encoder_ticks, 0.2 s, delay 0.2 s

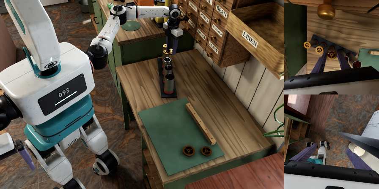R joints -2 123 34 117 -45 99 -125, 300 -310 397, -1 0 -100, -22 -97 0, 128. L joints 75 124 -82 75 -81 88 -150, 84 747 196, 0 0 -100, 98 -20 0, 45. Torso joints 313. Base. Camera 852 -265 1128, -49 48 -72, 71 70 -2
2030,3448,2438,3380,1531,3174,621,128,2899,3457,1120,2899,1130,3051,337,45,313,0,0,2048

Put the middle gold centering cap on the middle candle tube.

2030,3448,2438,3380,1531,3174,621,128,2897,3455,1119,2889,1128,3049,329,39,313,0,0,2048
